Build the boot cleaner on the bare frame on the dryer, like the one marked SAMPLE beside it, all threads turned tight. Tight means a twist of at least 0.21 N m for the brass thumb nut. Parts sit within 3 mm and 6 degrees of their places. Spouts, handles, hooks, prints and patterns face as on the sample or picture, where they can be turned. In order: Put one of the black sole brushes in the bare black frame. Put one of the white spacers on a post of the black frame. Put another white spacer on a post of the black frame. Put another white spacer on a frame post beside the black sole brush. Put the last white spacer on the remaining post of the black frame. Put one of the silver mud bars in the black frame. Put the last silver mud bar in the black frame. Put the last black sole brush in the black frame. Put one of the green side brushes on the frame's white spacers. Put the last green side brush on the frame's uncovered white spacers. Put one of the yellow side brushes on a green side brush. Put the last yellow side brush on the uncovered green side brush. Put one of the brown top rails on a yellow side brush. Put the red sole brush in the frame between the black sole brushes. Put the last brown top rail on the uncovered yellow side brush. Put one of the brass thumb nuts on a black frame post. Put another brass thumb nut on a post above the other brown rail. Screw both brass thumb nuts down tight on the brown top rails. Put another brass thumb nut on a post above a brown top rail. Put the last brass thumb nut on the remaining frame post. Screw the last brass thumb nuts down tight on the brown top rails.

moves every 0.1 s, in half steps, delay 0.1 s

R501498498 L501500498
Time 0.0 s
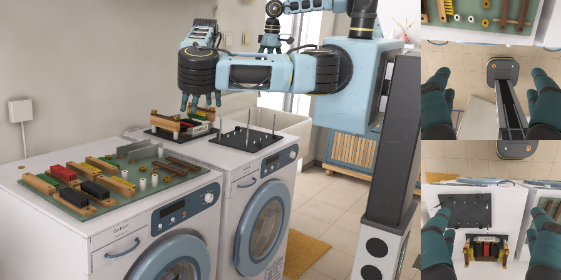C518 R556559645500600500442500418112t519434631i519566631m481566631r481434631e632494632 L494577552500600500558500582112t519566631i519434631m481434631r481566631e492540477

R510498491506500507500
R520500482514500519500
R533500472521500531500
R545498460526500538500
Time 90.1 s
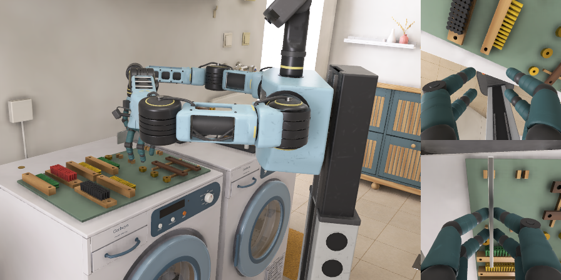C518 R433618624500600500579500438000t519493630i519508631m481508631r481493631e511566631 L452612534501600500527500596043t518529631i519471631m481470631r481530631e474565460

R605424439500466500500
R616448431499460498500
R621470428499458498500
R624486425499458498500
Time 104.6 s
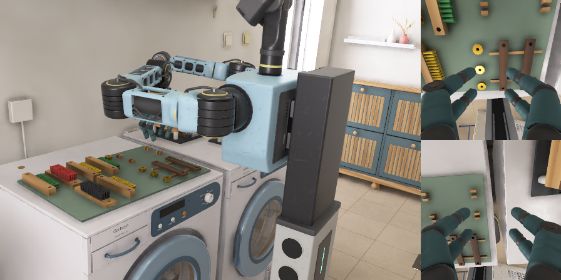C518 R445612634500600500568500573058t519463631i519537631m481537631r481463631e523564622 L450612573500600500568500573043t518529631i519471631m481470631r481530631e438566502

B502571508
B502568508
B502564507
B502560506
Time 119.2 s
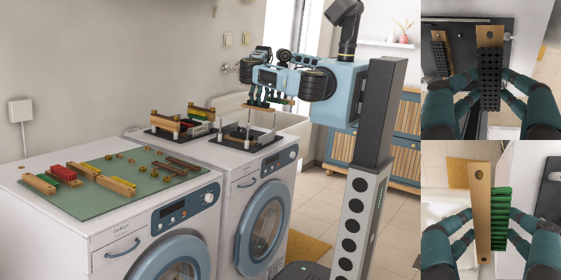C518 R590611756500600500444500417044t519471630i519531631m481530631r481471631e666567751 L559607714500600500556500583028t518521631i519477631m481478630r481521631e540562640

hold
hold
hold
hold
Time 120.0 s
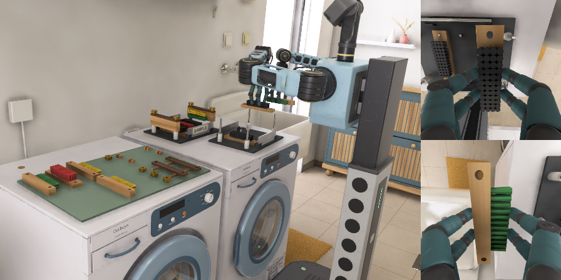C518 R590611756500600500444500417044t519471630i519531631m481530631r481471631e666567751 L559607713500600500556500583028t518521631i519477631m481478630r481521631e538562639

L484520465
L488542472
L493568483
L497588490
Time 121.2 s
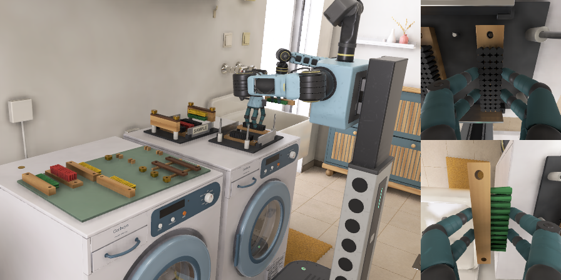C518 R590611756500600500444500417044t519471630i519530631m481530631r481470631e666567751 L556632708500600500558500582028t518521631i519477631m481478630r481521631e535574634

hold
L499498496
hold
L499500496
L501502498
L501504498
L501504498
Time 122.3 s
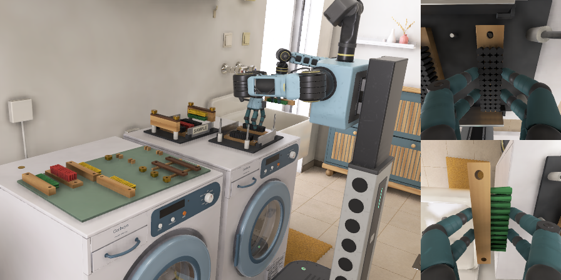C518 R590611756500600500444500417044t519471630i519530631m481530631r481470631e666567751 L556634708500600500558500581028t518521631i519477631m481478630r481521631e535575634

hold
hold
L501500498t500481493i500533483m500532484r500470486
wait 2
L501504496
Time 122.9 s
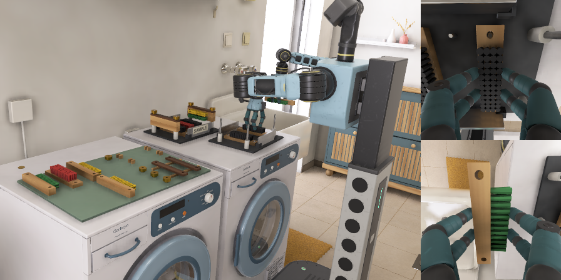C518 R590611756500600500444500417044t519471630i519530631m481530631r481470631e666567751 L556635708500600499558500581028t518521631i519477631m481478630r481521631e535575635

L501510496
L501514496
L499516498t500485495i500526489m500525489r500477491
Lt500495499i500509498m500509498r500492498
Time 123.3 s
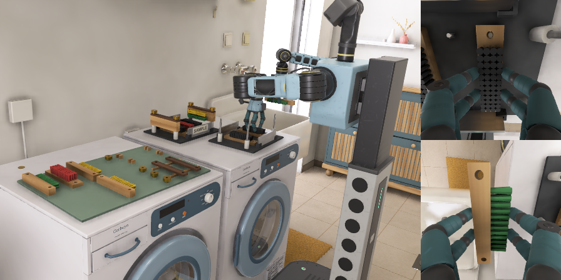C518 R590611756500600500444500417044t519471630i519530631m481530631r481470631e666567751 L556638708500600499558500581028t518521631i519477631m481478630r481522631e535576634

Lt500501500i500499500m500499500r500501500
Lt500503500i500497500m500497500r500503500
Lt500504500i500496500m500496500r500504500
hold
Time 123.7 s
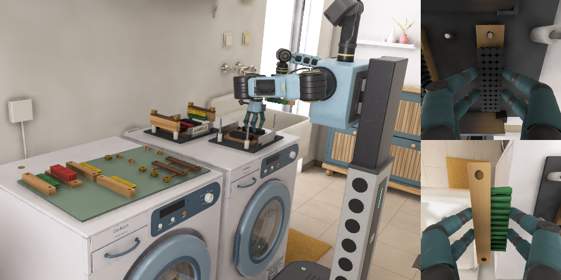C518 R590611756500600500444500417044t519471630i519530631m481530631r481470631e666567751 L556638708500600499558500581035t518525631i519474631m481474631r481525631e535576635

Lt500503500i500499500
hold
L501498496r500501500
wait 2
L501484498
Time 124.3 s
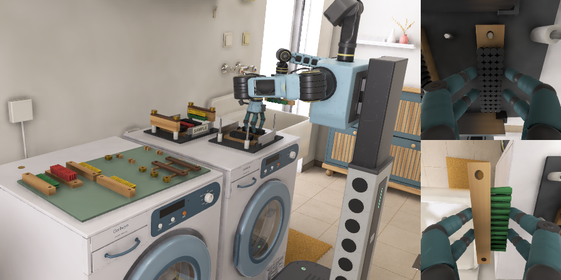C518 R590611756500600500444500417044t519471630i519530631m481530631r481470631e666567751 L556638708500600500558500581038t518527631i519473631m481473631r481527631e535576635

L501468498
L501438498
L501414496t500506500i500494500m500494500r500506500
L496396495t500509500i500491500m500491500r500509500
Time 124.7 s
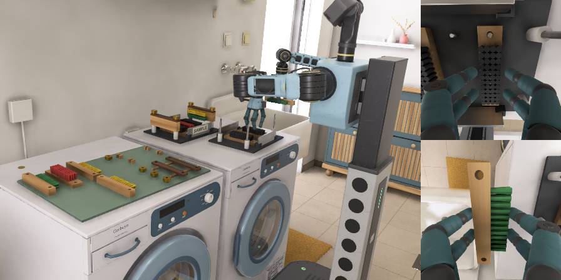C518 R590611756500600500444500417044t519471630i519530631m481530631r481470631e666567751 L556628708500600500558500581044t518530631i519471631m481470631r481529631e535573634

R498498494 L490390493
R492498486 L467406480
R485498475 L441430467500498500500
R475498463 L411458451
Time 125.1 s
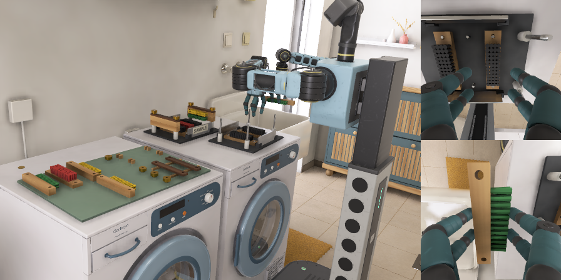C518 R589611754500600500444500417044t519471630i519530631m481530631r481470631e665567751 L552615706500600500558500581055t518536631i519464631m481465631r481535631e532566632

R469496457 L390480442
R466496454 L380492437500498500500
R466496454 L375498436
R468498453 L375498434
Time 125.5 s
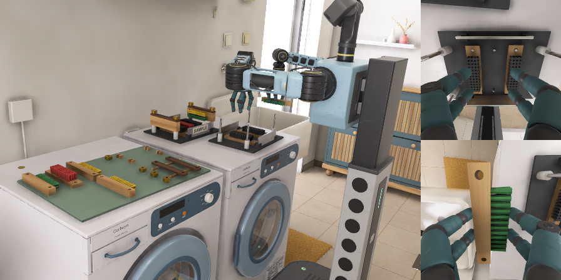C518 R583611747500600500444500417044t519471630i519530631m481530631r481470631e660568752 L531612696501600500557499582056t518536631i519464631m481464631r481536631e525565621

R467498451 L375500434498498501500
R467498451 L375500434
R465498452 L375500434
R466498454 L375498434501498502500
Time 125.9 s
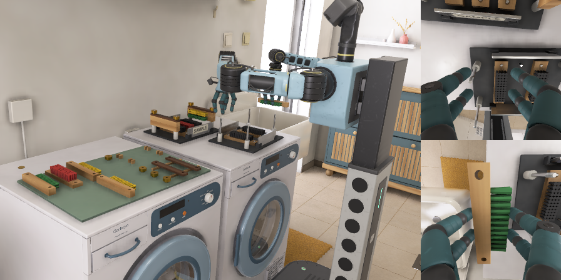C518 R579611740500600500444500417044t519471630i519530631m481530631r481470631e653568752 L514612687501600500557500582056t518536631i519464631m481464631r481536631e521565611

R468498453 L375498434501496502500
R468498453 L377498435
R468498453 L377498435
R468498453 L378498437
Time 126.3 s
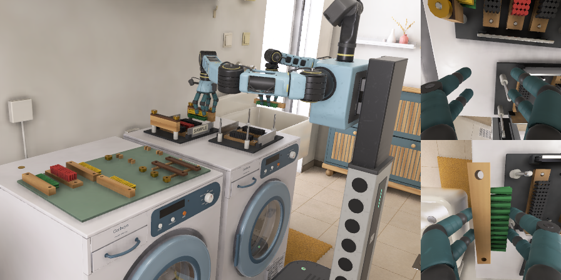C518 R572611732500600500444500417044t519471630i519530631m481530631r481470631e646569751 L491612675501600500555499583056t518536631i519464631m481464631r481536631e519564605

R469498457 L383500440501498502500
R475498463 L404500448
R482498474 L428498460
R491498484 L460498476
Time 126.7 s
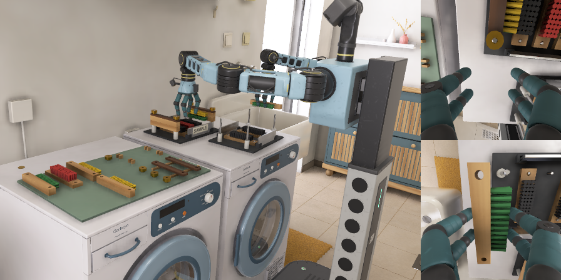C518 R568611727500600500444500417044t519471630i519530631m481530631r481470631e640569749 L476612668501600500555499584056t518536631i519464631m481464631r481536631e519564604

hold
hold
hold
hold
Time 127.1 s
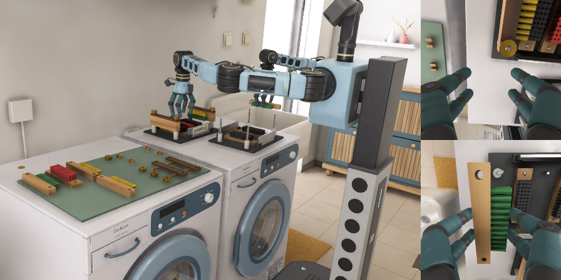C518 R568611726500600500444500417044t519471630i519530631m481530631r481470631e640569749 L474612667500600500555500584056t518536631i519464631m481464631r481536631e519563605

hold
hold
L504498501
R502500499
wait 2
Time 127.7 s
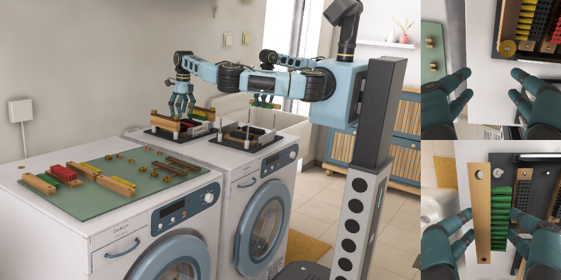C518 R568611726500600500444500417044t519471630i519530631m481530631r481470631e640569749 L474612667500600500555500584056t518536631i519464631m481464631r481536631e519563605

hold
R502498499 B500501500
B499508499
B497517499
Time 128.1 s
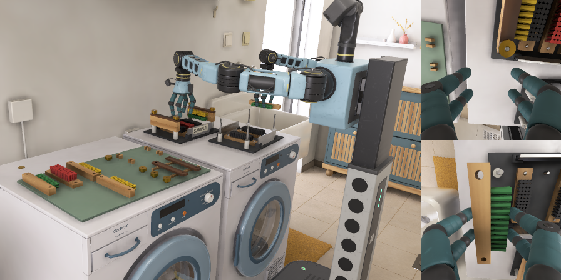C518 R567611726500600500444500417044t519471630i519530631m481530631r481470631e639569748 L473612667500600500555500584056t518536631i519464631m481464631r481536631e518563604

B496522498
B497517499
hold
hold
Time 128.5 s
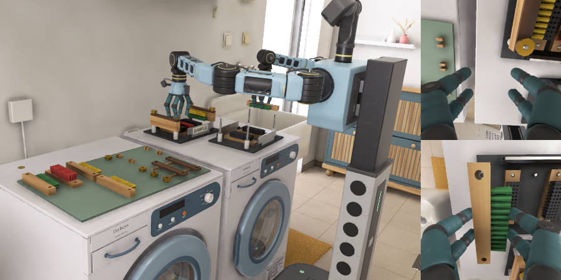C518 R563611718501600501443501417044t519471630i519530631m481530631r481470631e636569742 L469613659500600501555499584056t518536631i519464631m481464631r481536631e515563598

L510496512498500501500
hold
hold
hold
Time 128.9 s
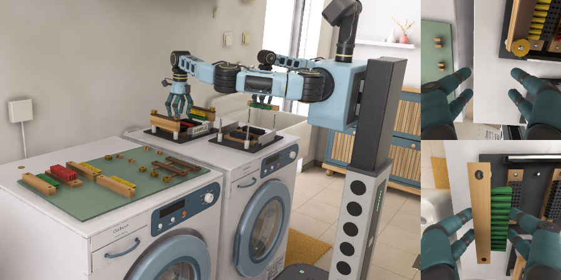C518 R565611721500600500443500418044t519471630i519530631m481530631r481470631e637569743 L471612662500600500555500584056t518536631i519464631m481464631r481536631e515563599

L500500494
hold
hold
R502506501
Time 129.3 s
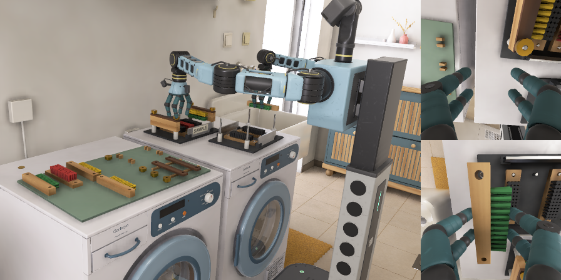C518 R565611720500600500443500418044t519471630i519530631m481530631r481470631e637569743 L470612661500600500555500584056t518536631i519464631m481464631r481536631e515563599

R502512499
R501516498
R501516498
R502512499
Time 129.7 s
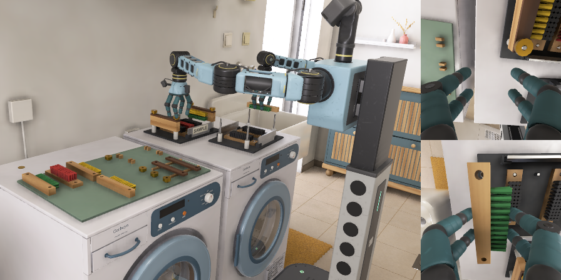C518 R564614720500600500443500418044t519471630i519530631m481530631r481470631e637570743 L470612661500600500555500584056t518536631i519464631m481464631r481536631e515563599

hold
hold
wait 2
R501500496500498500500
R501502496
